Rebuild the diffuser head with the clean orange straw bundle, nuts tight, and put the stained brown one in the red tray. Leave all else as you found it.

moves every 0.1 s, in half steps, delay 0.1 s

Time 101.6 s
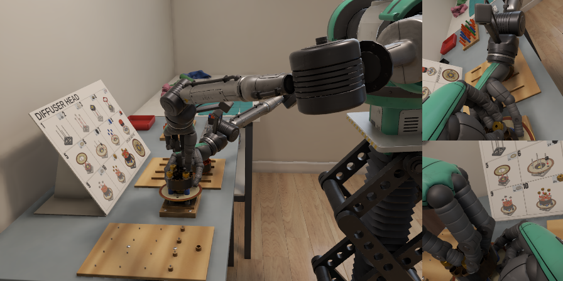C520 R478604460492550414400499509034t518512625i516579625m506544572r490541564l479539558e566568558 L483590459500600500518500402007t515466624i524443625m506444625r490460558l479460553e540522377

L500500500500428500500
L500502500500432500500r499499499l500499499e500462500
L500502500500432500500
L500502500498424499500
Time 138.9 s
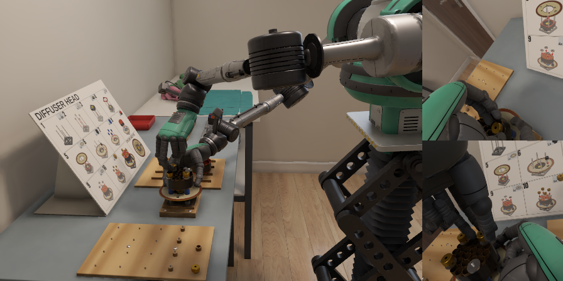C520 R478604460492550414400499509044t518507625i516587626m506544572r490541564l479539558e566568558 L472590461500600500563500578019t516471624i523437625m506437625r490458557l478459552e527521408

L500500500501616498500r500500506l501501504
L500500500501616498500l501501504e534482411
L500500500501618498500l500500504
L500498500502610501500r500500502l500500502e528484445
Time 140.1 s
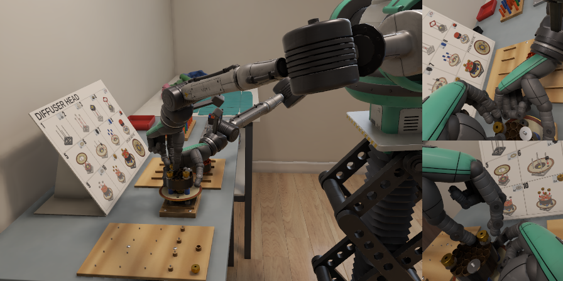C520 R478604460492550414400499509044t518507625i516587626m506544572r490541564l479539558e566568558 L472590461500600499545500410021t515471624i524435626m507436626r490460566l479461560e537520381

L498500499500606500500
L500502500500614500500
L499500502500608500500t500495500i500505500m500505500
L500498503500588500500i500506500m500506500
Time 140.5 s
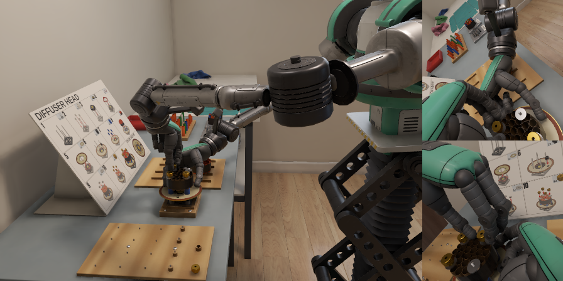C520 R478604460492550414400499509044t518507625i516587626m506544572r490541564l479539558e566568558 L473591461500600500466500406021t515471624i524435626m507436626r490460566l479461560e530532401

L499498502499568502500t500495500i500506500
L498500499497560500500t500499499i500501499m500501499
L498498499496552502500t500494498i500502499m500502499r500500499l500500499
L499498502496530502500t501489497i499504498m499504498r500500497l501500497
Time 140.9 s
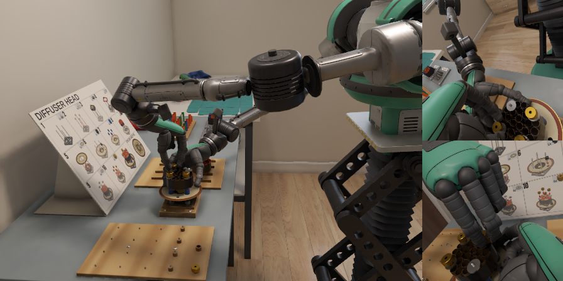C520 R478604460492550414400499509044t518507625i516587626m506544572r490541564l479539558e566568558 L473591461501600502425502433012t515468624i524441625m507441625r490460566l479461560e528530422

L497498500t501486495i499505498m499505497
Lt501487496r500500497
Lt501486496i499505499m500504498r500500497l501499497
hold
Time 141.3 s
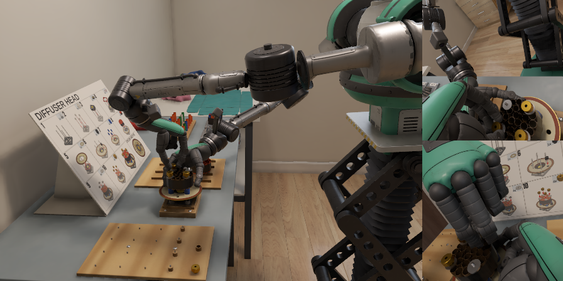C520 R478604460492550414400499509044t518506625i516587626m506544572r490541564l479539558e566568558 L473591461501600501420501440008t516466624i523443624m506443624r490460563l479461557e528529426

L497498503499494502500r500500497
L496498502499474502500t500487496r500500497l500500498
L497498500499454502500l500500498e500502403
L497498497499444502500
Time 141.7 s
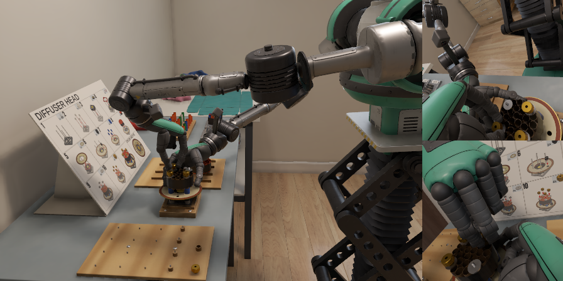C520 R478604461492549413400499509044t518506625i516587626m506544572r490541564l479539558e566568558 L473591462501600501425501434008t515466624i523443625m506443624r490460559l479460554e528530421

L498500499499436502500i499506498r500499498l500499498
L499500502500416500500
L499498502502396501500e536500376
L498498499502392501500t502488496r499499499l500499499
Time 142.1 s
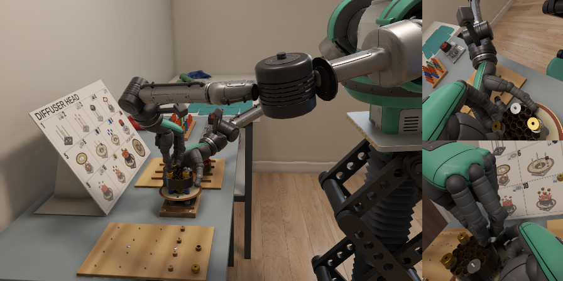C520 R478604460492550414400499509044t518507625i516587626m506544572r490541564l479539558e566568558 L473590461500600499472499404008t514465624i523443625m506443624r491459557l479459551e533531393

L498498499502398501500
L499498502502406501500
L497498503503414500500t503488496i499507497r500498499e517464462
L499498502503420500500
